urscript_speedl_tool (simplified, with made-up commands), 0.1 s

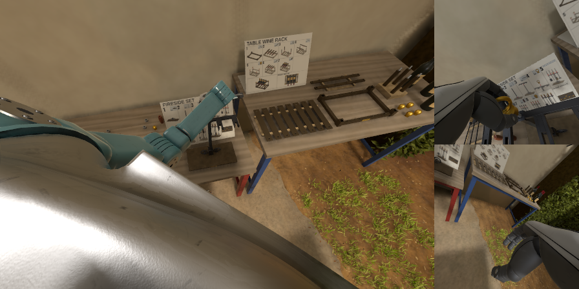R 399 689 -222, 0 100 0, 55 1 84, 50, tips 15 14 125, 21 80 125, 4 79 125. L -36 604 534, -1 100 0, 58 0 -82, 19, tips 16 -30 124, 21 -64 125, 4 -63 125. Base. Head 33 59. Camera 1620, 0 85 52, 100 0 0

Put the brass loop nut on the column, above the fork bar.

right: speedl(in_tool([0.000, 0.000, 0.000, 0.00, 0.00, 0.00]), a=5)
right: rq_move(121)
right: set_thumb([0.000, 0.000, 0.000])
right: set_index([0.000, 0.000, 0.000])
right: set_middle([0.000, 0.000, 0.000])
left: speedl(in_tool([0.000, 0.000, 0.000, 0.00, 0.00, 0.00]), a=5)
left: rq_move(243)
left: set_thumb([0.000, 0.000, 0.000])
left: set_index([0.000, 0.000, 0.000])
left: set_middle([0.000, 0.000, 0.000])
set_base([0.000, 0.000, 0.00])
set_head([0.00, 0.00])
